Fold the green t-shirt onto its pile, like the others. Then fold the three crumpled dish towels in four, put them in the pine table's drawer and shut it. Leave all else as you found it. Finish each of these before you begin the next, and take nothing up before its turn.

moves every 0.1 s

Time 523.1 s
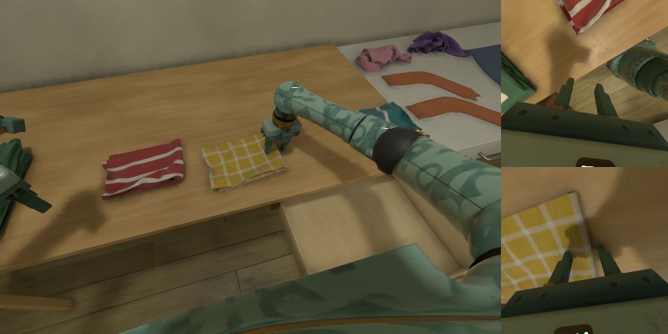C556 R520648364490599497594510532048e570580310 L392604297500600500586500449039e364544230 E485556

hold
R498503499500500501492
R497503498499500501485
R495502498
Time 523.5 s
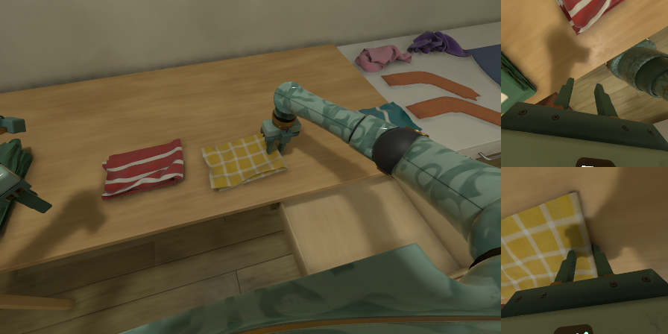C556 R520648364490599496594510532033e569580310 L392604297500600500586500449039e364544230 E485556

R494502498499499502493
R493502497
R495502497500500502493
R494503497500500502500
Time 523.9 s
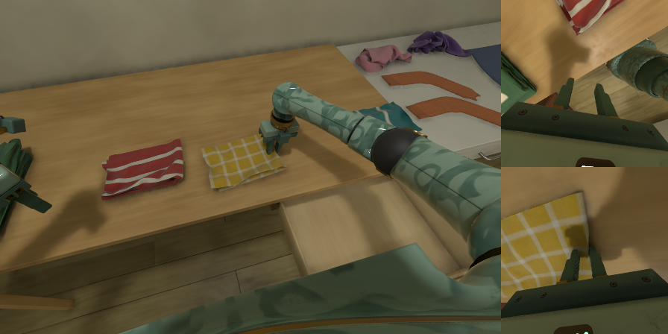C556 R518648364489599496594512532020e569581310 L392604297500600500586500449039e364544230 E485556

R495502498499500502493
R494503497
R495503498499500501494
R495503498
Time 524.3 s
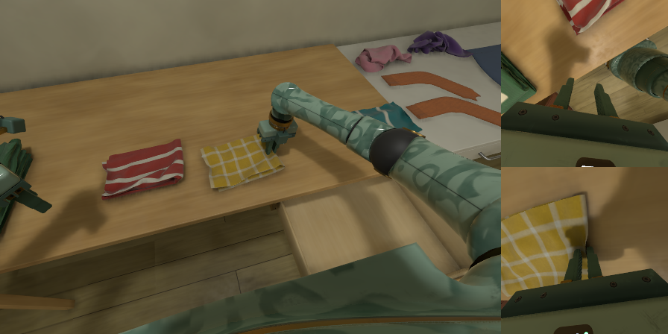C556 R516648363487599495594514532011e568581310 L392604297500600500586500449039e364544230 E485556

R496504498500500502494
R496504497500500502495
R497506497
R497505498
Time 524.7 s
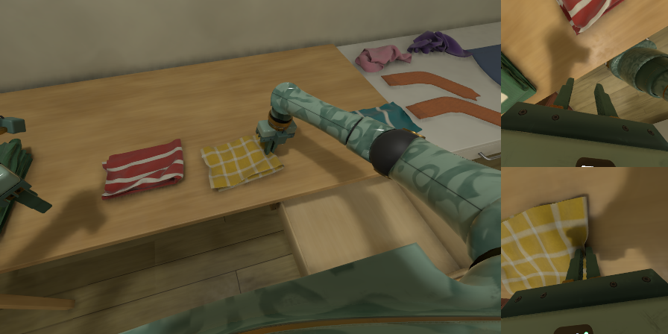C556 R515647363485599495593516532007e568581310 L392604297500600500586500449039e364544230 E485556

hold
hold
hold
R500497499500500498500
R500489499501500497500
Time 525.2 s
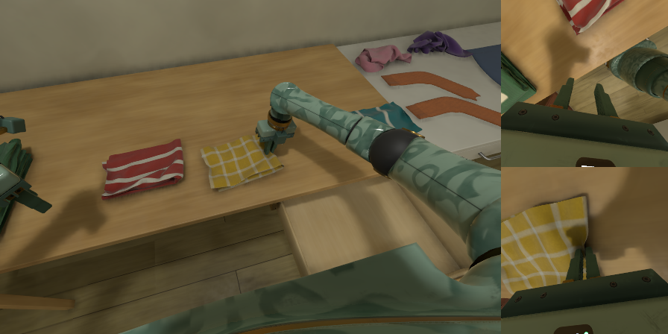C556 R514647363486599495593515532006e568581310 L392604297500600500586500449039e364544230 E485556

R499481500501500496500
R499475500501500497500
R497470499501500498500
R495467498500500498500
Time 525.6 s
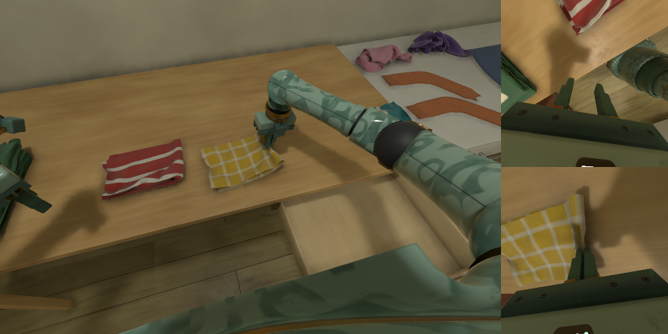C556 R514637362490599497594510533003e570577312 L392604297500600500586500449039e364544230 E485556

R493463498500500498500
R491460497
R491460496500501499500
R491462496500501498500
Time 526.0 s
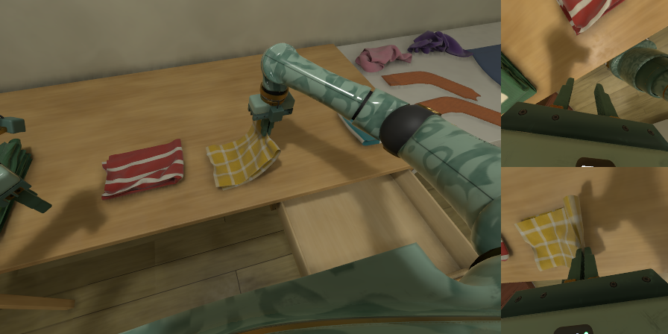C556 R510621361492600498594508532003e570571315 L392604297500600500586500449039e364544230 E485556

R491465497
R492467497500500498500
R493469497
R493470496500501498500
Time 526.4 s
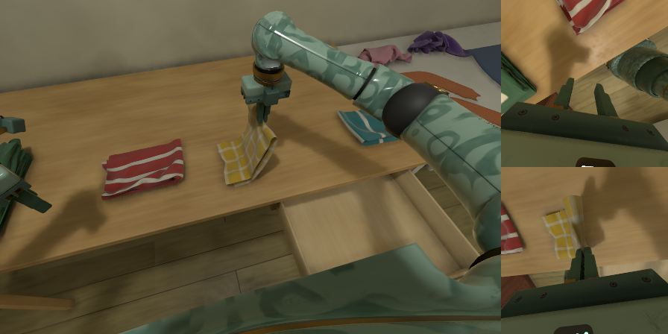C556 R507607360495600499595505532003e569563319 L392604297500600500586500449039e364544230 E485556

R493471496500501498500
R494472496501501498500
R494473496
R494474496500501498500
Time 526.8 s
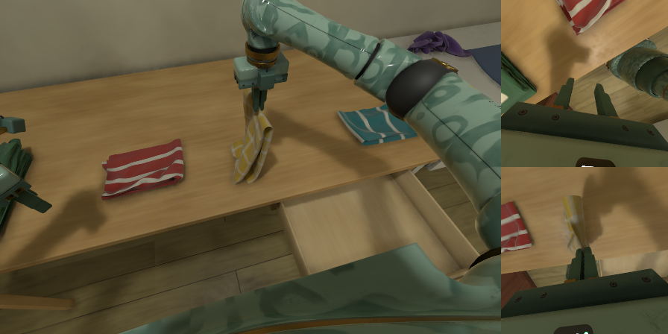C556 R504595358497600500595503530003e567555322 L392604297500600500586500449039e364544230 E485556

R494476497500501498500
R495479497500501498500
R497487497500501499500
R499495498
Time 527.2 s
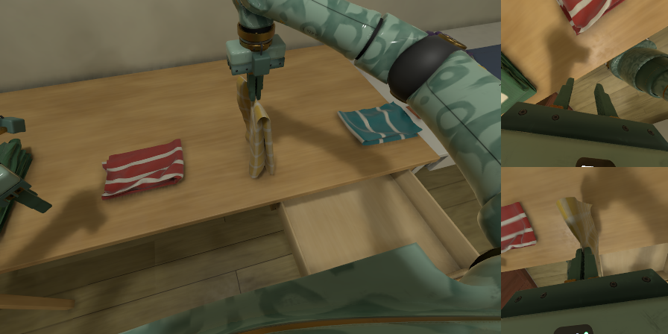C556 R502587357500600500596500529003e565548323 L392604297500600500586500449039e364544230 E485556

hold
hold
hold
hold
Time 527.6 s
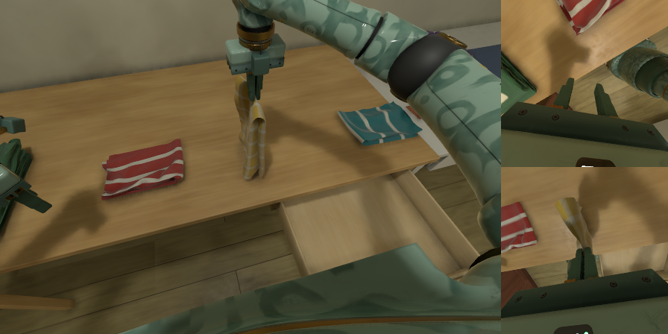C556 R502587357500600500596500529003e564548323 L392604297500600500586500449039e364544230 E485556

hold
hold
hold
R503499499500499500500e501504499
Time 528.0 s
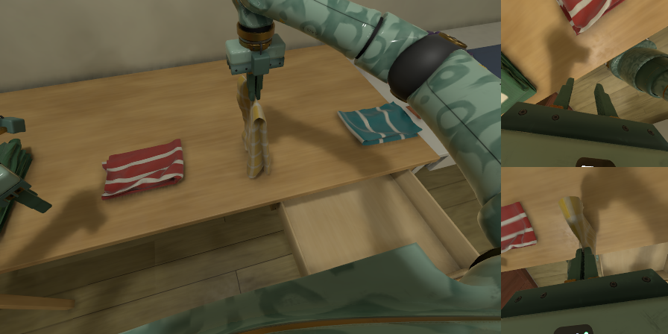C556 R502587357500600500596500529003e564548323 L392604297500600500586500449039e364544230 E485556

R505499498500498500500
R509499496500497500500
R514498495500495500500
R518498493500493500500
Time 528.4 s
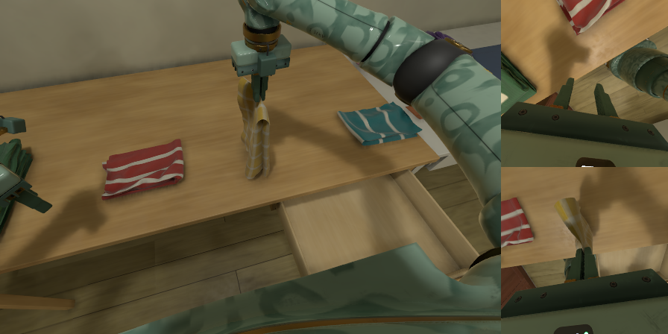C556 R506587356500600500594500533003e568549323 L392604297500600500586500449039e364544230 E485556

R522498491500491500500
R526498490500490500500
R529498489500488500500
R532498488500487500500
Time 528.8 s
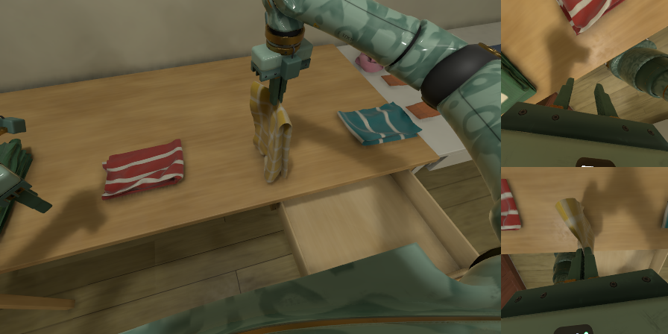C556 R516586352499600501588500547003e579550320 L392604297500600500586500449039e364544230 E485556

R535498488499486499500
R538498488499485499500e533505486
R540498488500484500500
R542498487500484500500
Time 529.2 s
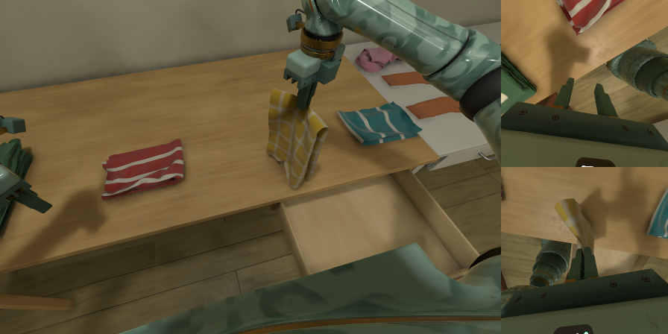C556 R532585346499600501576500565003e594551314 L392604297500600500586500449039e364544230 E485556

R544498487499483499500
R545499487499482499500
R546500488499482500500
R547500488499482500500e533501470
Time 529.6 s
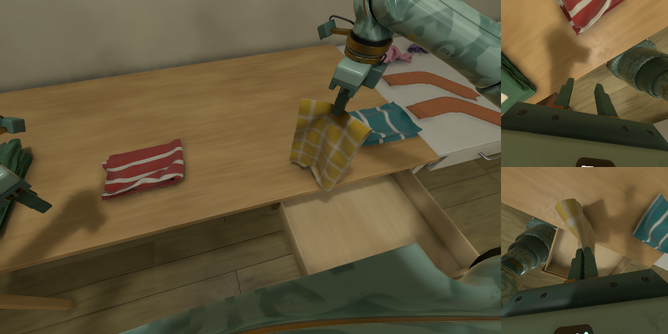C556 R551585341499600500557500582003e609551303 L392604297500600500586500449039e364544230 E485556

R547500489500482499500e530500469
R547500490500482499500e528498468
R547500491500482499500e528492466
R546501491500482499500
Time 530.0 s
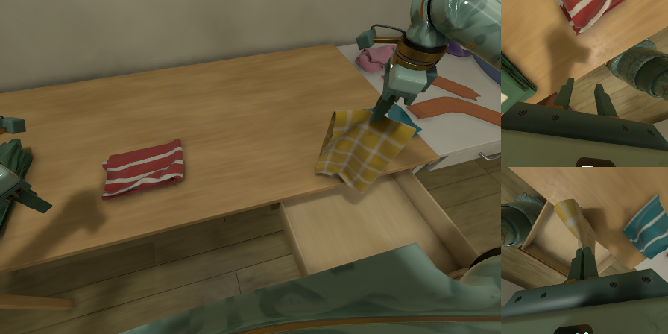C556 R570585337500600500533500594003e622550289 L392604297500600500586500449039e364544230 E485556

R545501492500483500500
R544501493500484500500
R542501493500484499500
R540501494500484499500
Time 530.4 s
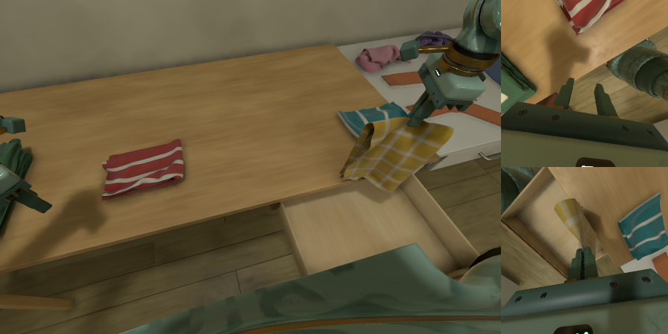C556 R589586334500600500509500600003e630539275 L392604297500600500586500449039e364544230 E485556

R538501496500485499500
R535501496500486500500
R532501496500487500500
R529501497500489500500
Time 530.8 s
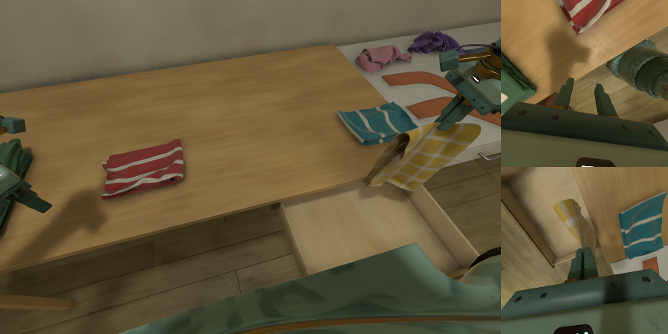C556 R604587332500600500489500599003e633526266 L392604297500600500586500449039e364544230 E485556

R525501497500490499500
R521501498500492499500
R516501498501494500500
R511500499500496500500
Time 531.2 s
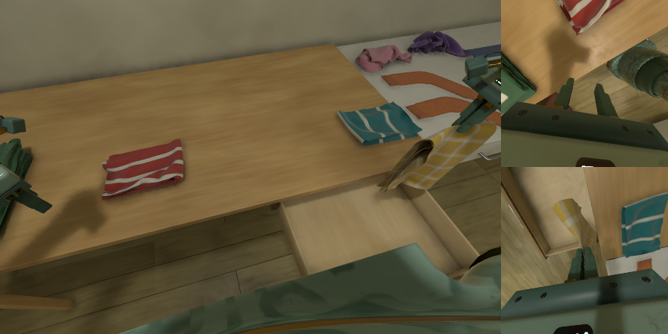C556 R612588331500600500478500598003e633522262 L392604297500600500586500449039e364544230 E485556

R507499499500497500500
R503500499
hold
hold
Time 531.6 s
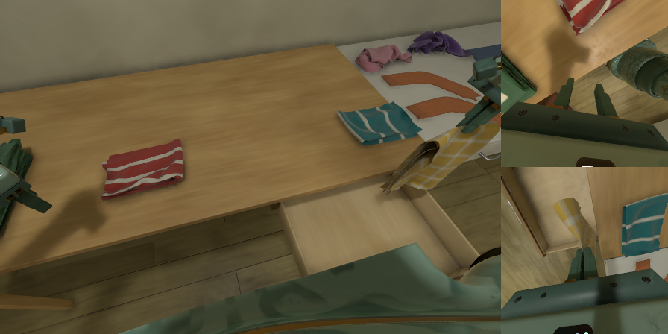C556 R615588331500600500474500597003e633521262 L392604297500600500586500449039e364544230 E485556

hold
hold
hold
hold
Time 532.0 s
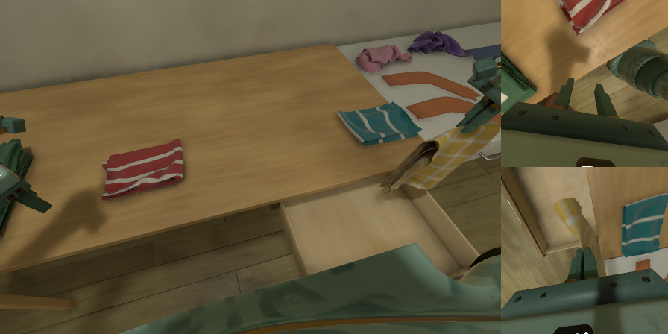C556 R615588331500600500474500597003e633521262 L392604297500600500586500449039e364544230 E485556

hold
hold
R500499500
R500498502
R500496504
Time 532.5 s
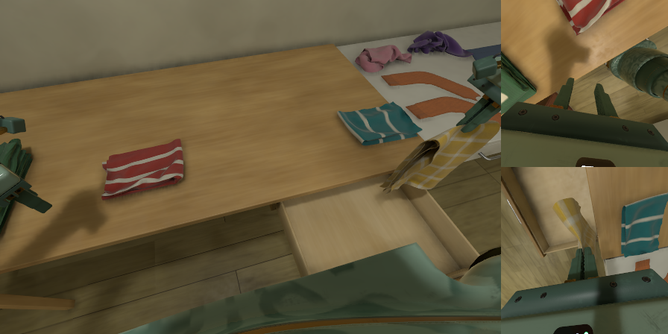C556 R615587332499600500474500597003e633522262 L392604297500600500586500449039e364544230 E485556

R499494508
R499493512
R497492517
R496493521
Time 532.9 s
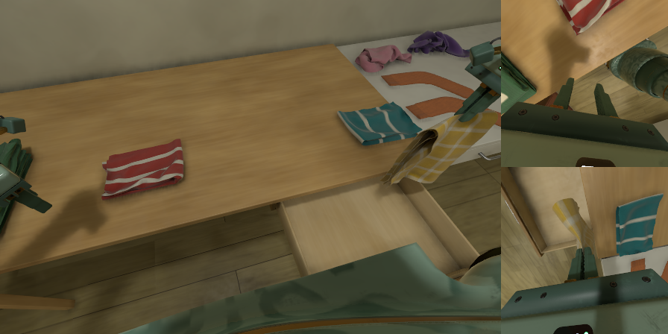C556 R614584338499600500474500597003e633527266 L392604297500600500586500449039e364544230 E485556

R495495525
R494497528
R493499530
R493501531
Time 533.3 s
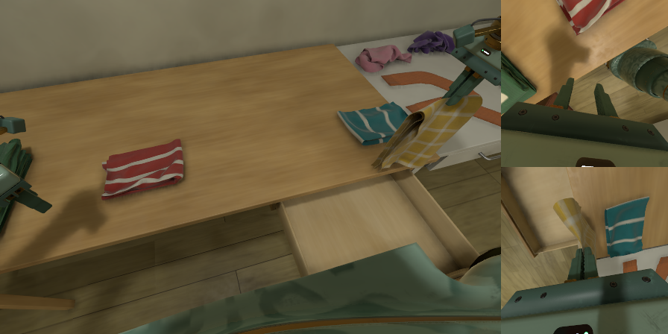C556 R612583350499600500474500597003e628544279 L392604297500600500586500449039e364544230 E485556

R493502530500501499500
R493502527
R494502520
R495502513
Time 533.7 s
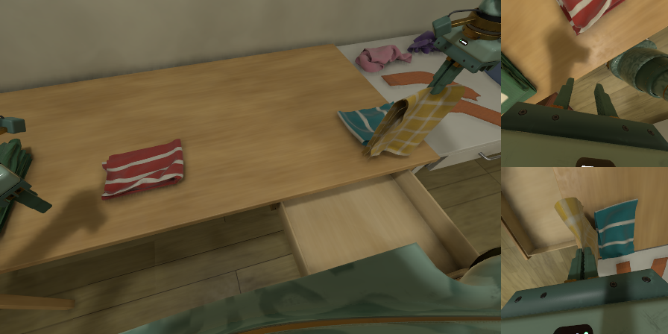C556 R609584360500600500475500597003e620551291 L392604297500600500586500449039e364544230 E485556

R498500506
hold
hold
hold
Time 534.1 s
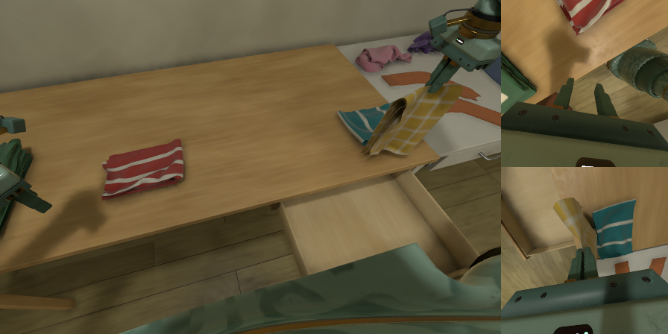C556 R609584361500600500475500597003e618552293 L392604297500600500586500449039e364544230 E485556

hold
R501504498
R502509496
R503511493
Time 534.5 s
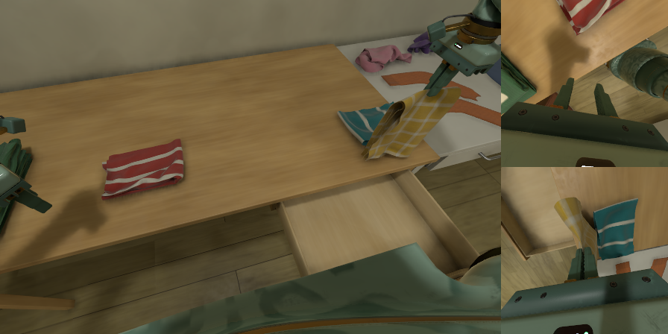C556 R609587360500600500475500597003e619553292 L392604297500600500586500449039e364544230 E485556

R503509489
R504508482502500501500
R507506475504500501500
R509505469505499501500e529456457
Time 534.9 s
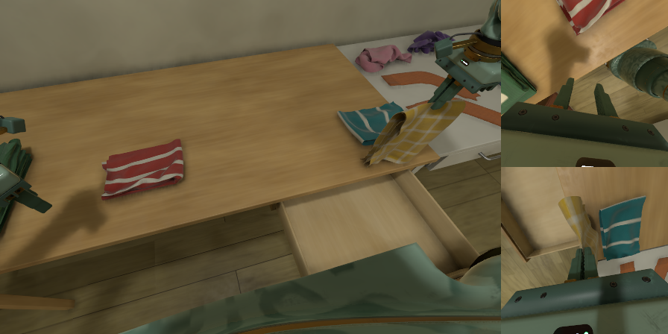C556 R611591352499600504475496597003e626550282 L392604297500600500586500449039e364544230 E485556

R509504467506499502500e525426453
R509506466507499502500e513416456
R509507465508499502500e502429462
R510509464508500503500
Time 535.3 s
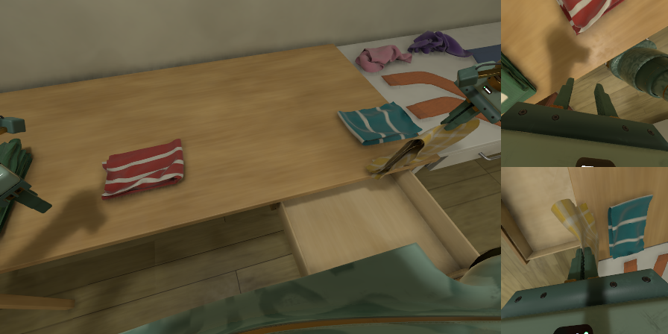C556 R615594337498599514474486596003e632520264 L392604297500600500586500449039e364544230 E485556

R511511464508500504500
R511514465508500503500
R509516467508500503500
R508518470507500502500
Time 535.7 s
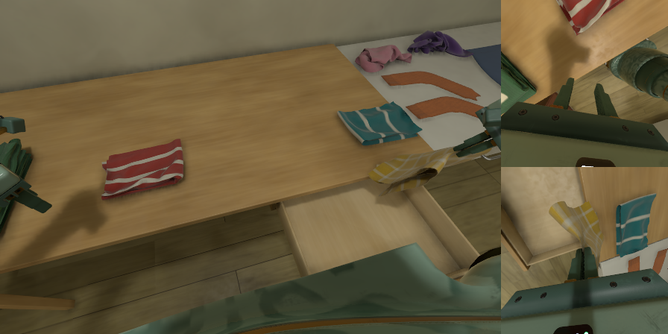C556 R619601323493596526475473593003e631509250 L392604297500600500586500449039e364544230 E485556

R508520472506500502500
R507522474505500502500
R506524475505500501500
R506525477504500501500
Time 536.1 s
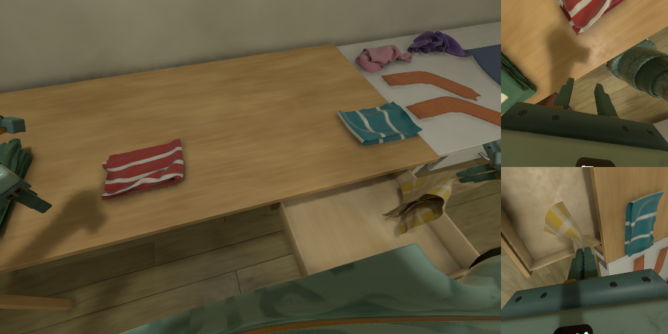C556 R622611312491594534476465591003e630508243 L392604297500600500586500449039e364544230 E485556

R505526479504500501500
R505528482504500501500e505514495
R504530484503499501500
R504531486
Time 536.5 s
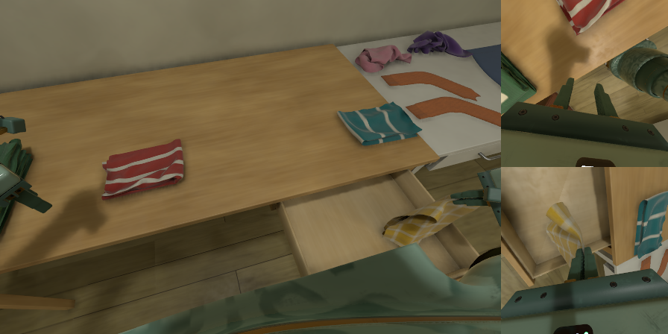C556 R623623305490592538476460589003e632513242 L392604297500600500586500449039e364544230 E485556

R503531488501500500500
R502520492
R501507497
hold
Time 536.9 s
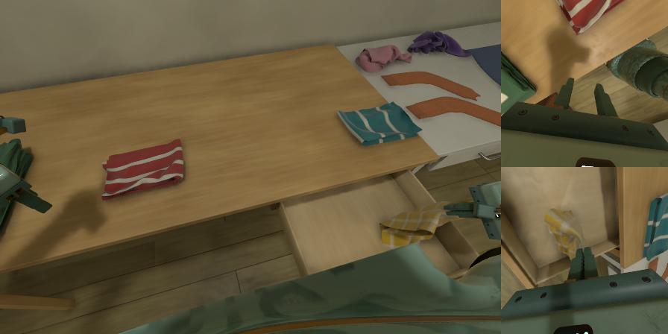C556 R624631303490591539477460588003e634519243 L392604297500600500586500449039e364544230 E485556

R500499500500500500500
hold
hold
hold
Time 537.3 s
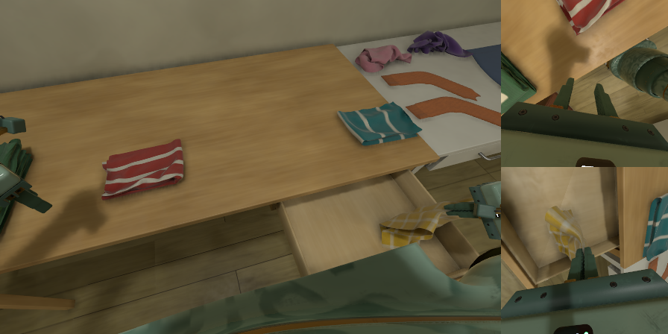C556 R624630303490591539477460588003e634518243 L392604297500600500586500449039e364544230 E485556

hold
hold
R500497500
R500493501499500500500
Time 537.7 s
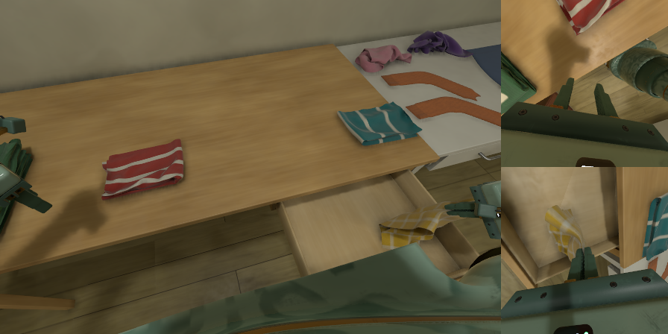C556 R624630303490592539477460588003e634518243 L392604297500600500586500449039e364544230 E485556

R500487502497500499500
R499483503496500499500e496488499
R498480506495500499500
R498478508495500499500
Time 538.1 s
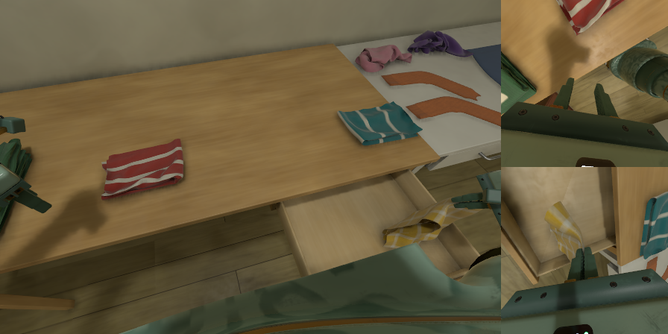C556 R624622305491594533476466591003e632512243 L392604297500600500586500449039e364544230 E485556

R497477511494500498500
R496478514493500498500
R495480517492500498500
R494483520492500498500
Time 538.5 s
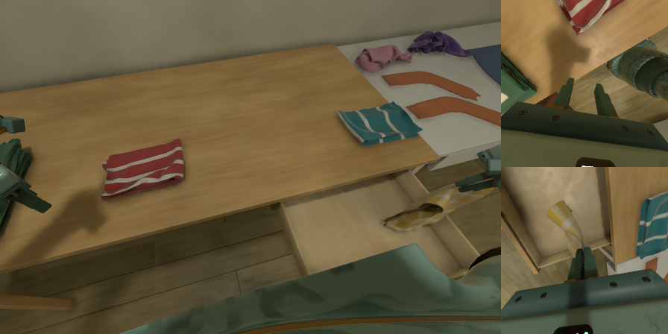C556 R622613311494597523475476594003e631509246 L392604297500600500586500449039e364544230 E485556

R493486524492500498500
R493490526492500498500
R492495528492501498500
R492498529493501498500
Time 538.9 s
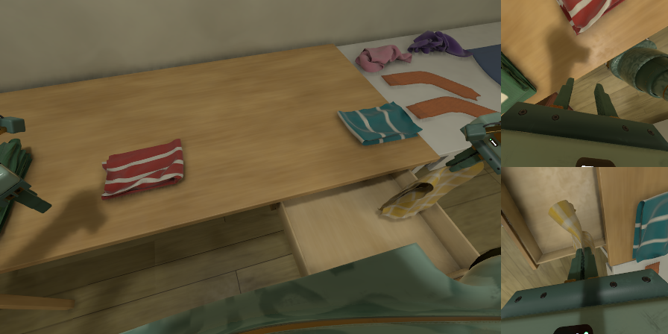C556 R619609322497599511475489596003e632514255 L392604297500600500586500449039e364544230 E485556

R492501528494500498500
R493504527494500498500
R494505524495500498500
R494505521496500499500
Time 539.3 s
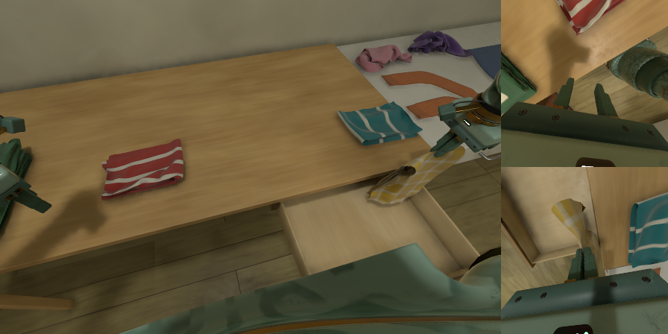C556 R616611333499600502475498597003e633526266 L392604297500600500586500449039e364544230 E485556

R496504515497500499500
R497503509
R499501504
hold
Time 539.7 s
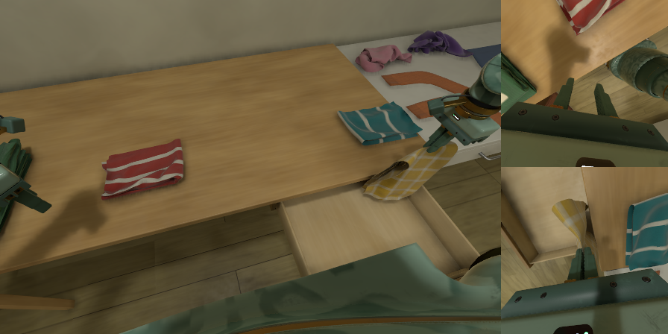C556 R615612337500600500474500597003e632534270 L392604297500600500586500449039e364544230 E485556

hold
hold
hold
hold
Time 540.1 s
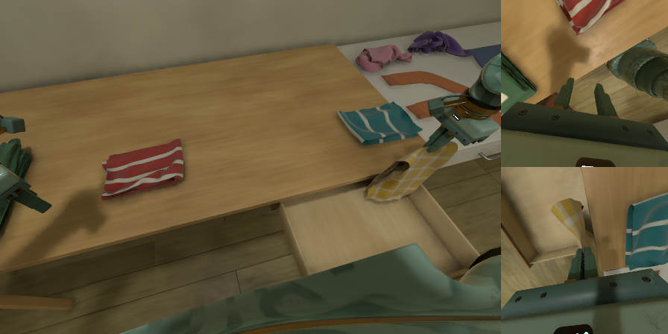C556 R615612337500600500474500597003e632534270 L392604297500600500586500449039e364544230 E485556

hold
hold
hold
hold
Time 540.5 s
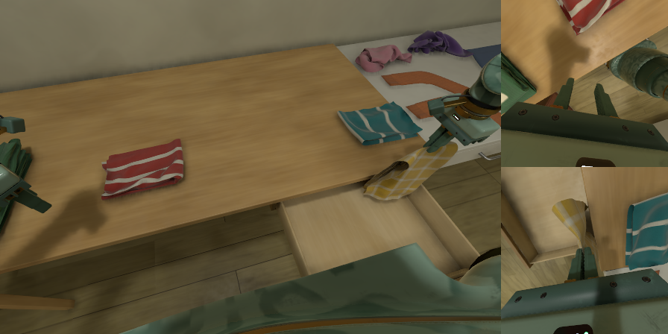C556 R615612337500600500474500597003e632534270 L392604297500600500586500449039e364544230 E485556

hold
hold
hold
hold
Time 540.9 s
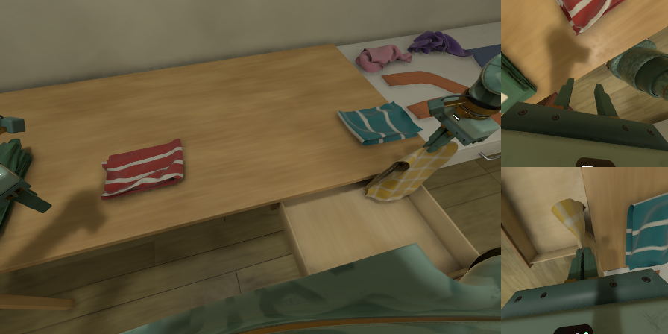C556 R615612337500600500474500597003e632534270 L392604297500600500586500449039e364544230 E485556

hold
hold
hold
hold
hold
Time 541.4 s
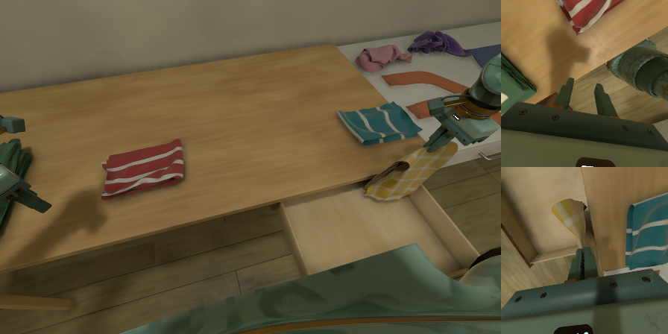C556 R615612337500600500474500597003e632534270 L392604297500600500586500449039e364544230 E485556

hold
hold
hold
hold
hold
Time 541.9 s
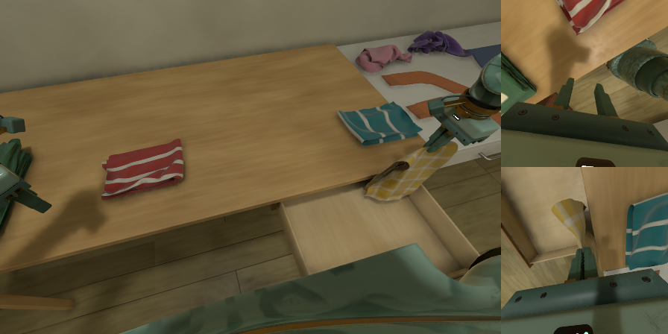C556 R615612337500600500474500597003e632534270 L392604297500600500586500449039e364544230 E485556

hold
hold
R500506500
R500512499
R500514498
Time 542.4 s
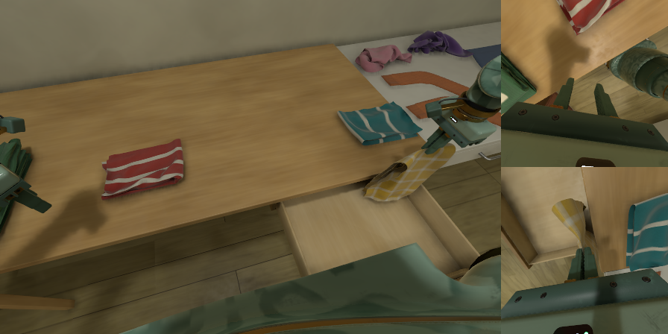C556 R615615337500600500474500597003e632535271 L392604297500600500586500449039e364544230 E485556

R501511495
R503508487501500500500
R506505479502500500500
R508504470503500501500
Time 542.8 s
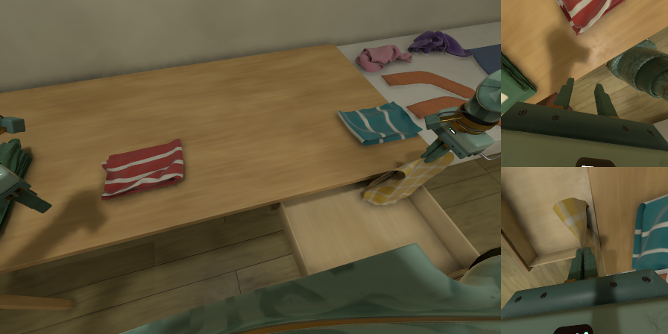C556 R616619332500600502475498597003e632531268 L392604297500600500586500449039e364544230 E485556

R509504466504500501500
R509506467505500501500
R508508471505500502500
R507511474504499502500e500488487
